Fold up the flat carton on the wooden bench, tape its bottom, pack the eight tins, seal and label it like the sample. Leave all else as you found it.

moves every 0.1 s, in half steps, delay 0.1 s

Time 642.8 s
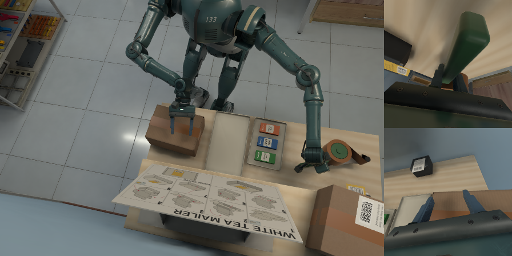C568 R471763348493556418400500509070e418740443 L626787319553585508481502598022e595720386

L505556497
L502538501
L500526500
L500518500
L498518501501502496530
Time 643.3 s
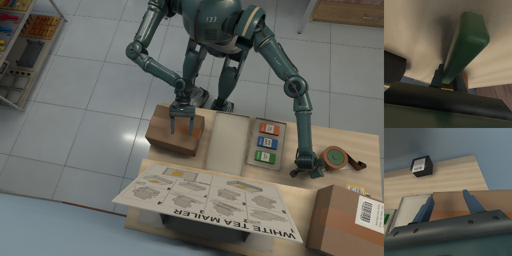C568 R471763348493556417400500509070e418740442 L628801317557582508483502599022e588728382

L498516499
L500510500
hold
hold
hold
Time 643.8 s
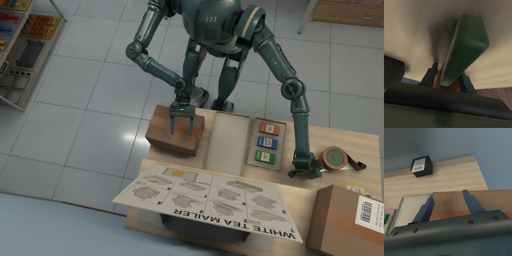C568 R471763348493556417400500509070e418740443 L628803317559580508484502599052e586730382

hold
hold
L500464500
L502428501
L503406503
L501414502
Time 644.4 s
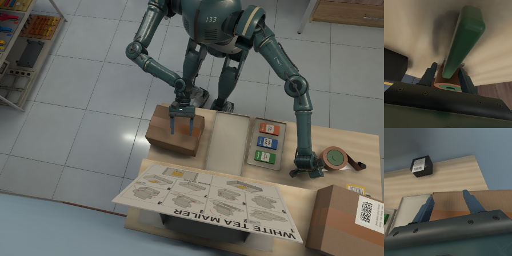C568 R471763348493556417400500509070e418740442 L627796317559581508484502599052e590725383

L499446502
hold
L500500500
hold
hold
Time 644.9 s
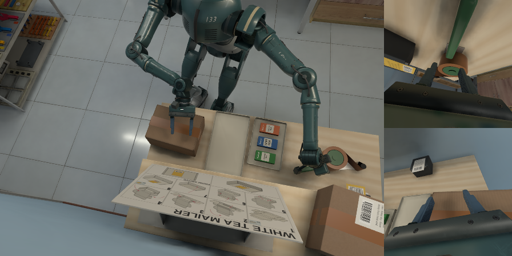C568 R471763348493556417400500509070e418740443 L628785317559581508484502599052e594720385

L500500500 B501496498
B504490493
B508483488
L496498499500500500500 B511477484
L498500499 B513471480
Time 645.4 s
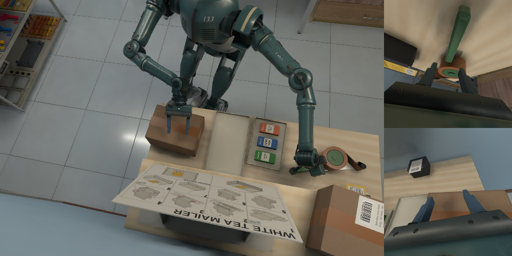C568 R465763349491556418401500511070e413740445 L621785316559581507486502599052e588720384

B514467477
B515465475
B516464475
B516464475
B515466477
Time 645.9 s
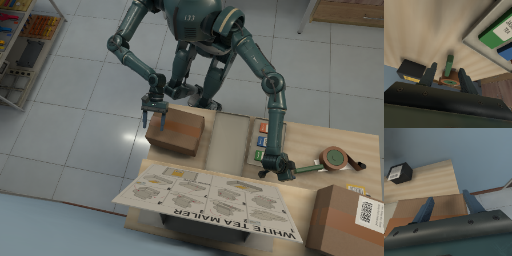C568 R435763356484556419402500519070e391740455 L588785310559581502494502600052e561720381

B513470479
B511475482
B508481486
B505488491
B502494496
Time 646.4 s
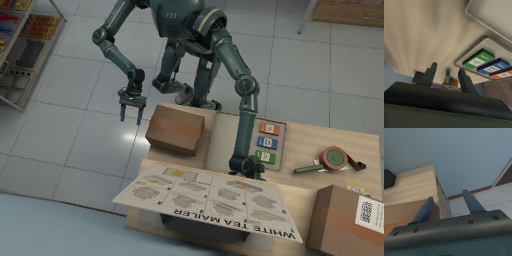C568 R410763364479556420403500526070e373740466 L559785307559581498501502600052e537720380

hold
hold
hold
hold
hold
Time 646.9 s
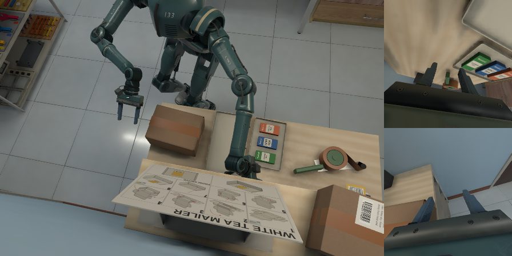C568 R408763365478556420404500526070e372740467 L556785307559581498502502600052e535720380

L494500523500480515474
L487500546498460531500
L483498553496450538500
L480498548497450539500
L476498541497450539500
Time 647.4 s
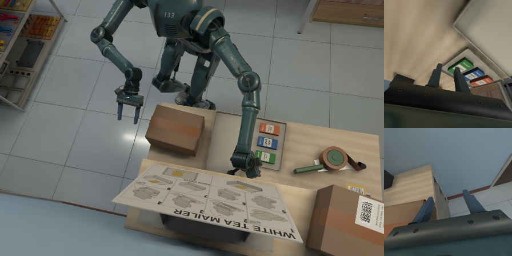C568 R407763365478556420404500526070e372740467 L554784315540591509475502597026e541719383

L471498536497448539500
L469496529497448539500
L469496522497450539500
L467496516497450539500
L464496509497450539500
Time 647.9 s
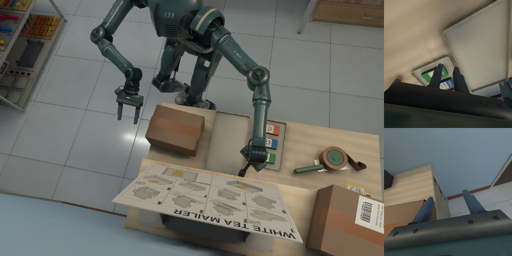C568 R407763365478556420404500526070e372740467 L546784323501599515435489576026e550719388

L462496502497450539500
L462494496497450539500
L461494491497450539500
L461494485497450539500
L460494478497450539500
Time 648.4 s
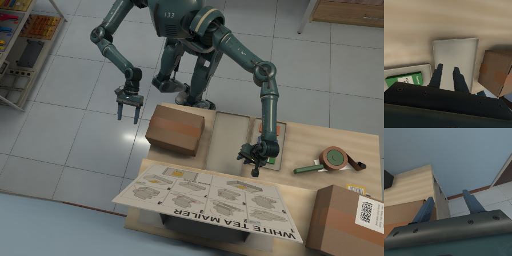C568 R407763365478556420404500526070e372740467 L536783323463593504416465542026e556720394

L460492472497450539500
L462492466497450539500
L463492463497450539500
L464492457497450539500
L465492453496450538500
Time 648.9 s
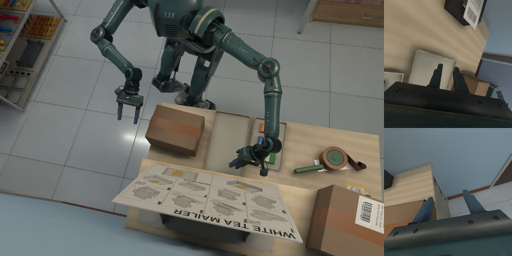C568 R407763365478556420404500526070e372740467 L526781315438575478422437505026e561720398

L467492447496448536500
L468492443498448537500
L468492437497450539500
L471492434496450538500
L476492431496450536500
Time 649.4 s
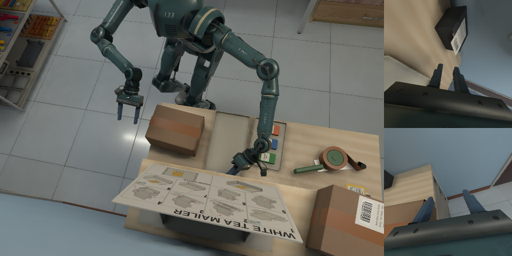C568 R407763365478556420404500526070e372740467 L517779300433552446452415479026e561721398

L479492434497452534500
L488496455498468522500
L495500482
hold
L500498500499500502500
